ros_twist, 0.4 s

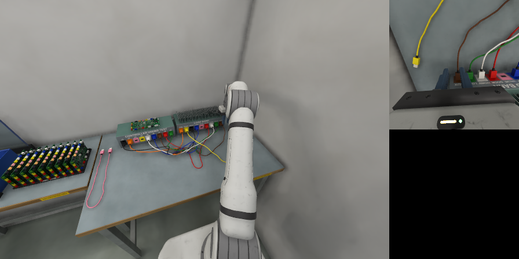R 670 -300 84, -1 1 -100, 0 100 1, 27. Base. Camera 5 125 644, 74 -23 -64, -30 -96 0

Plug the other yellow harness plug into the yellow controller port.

twist: {linear: {x: -0.035, y: -0.260, z: -0.001}, angular: {x: 0.01, y: 0.00, z: 0.02}}
gripper: {position: 0.027}
cmd_vel: {linear: {x: 0.000, y: 0.000}, angular: {z: 0.000}}
